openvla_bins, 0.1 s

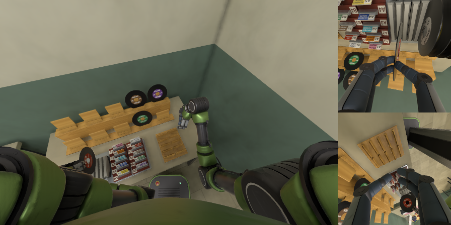R 72 81 729, -27 73 63, 10 67 -74, 12, tips 0 -15 145, 12 14 147, -12 14 147. L -512 303 652, -1 6 100, -97 26 -2, 0, tips 0 8 144, 12 -6 146, -12 -5 146. Base. Camera 974, 0 -56 -83

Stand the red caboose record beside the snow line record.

128 128 128 128 128 128 23 128 128 128 128 128 128 128 128 128 122 137 126 128 126 127 0 128 128 128 128 128 128 128 128 128 128 128 128
